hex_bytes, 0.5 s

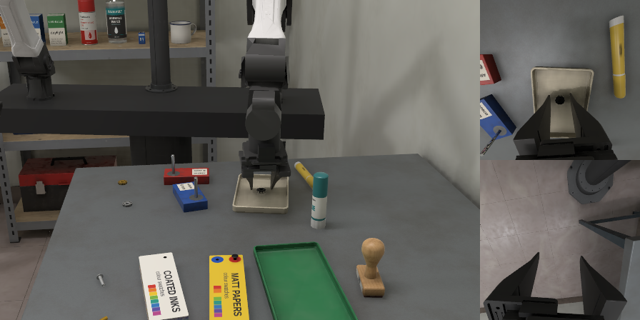R -544 403 1158, 1 100 1, 99 -1 -13, 75. L 42 464 1038, 0 100 3, 100 -1 5, 36. Camera 1282, 0 37 93, 100 0 0

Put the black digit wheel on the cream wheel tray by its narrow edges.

8008008008008008000008BC81A3D9815757800685
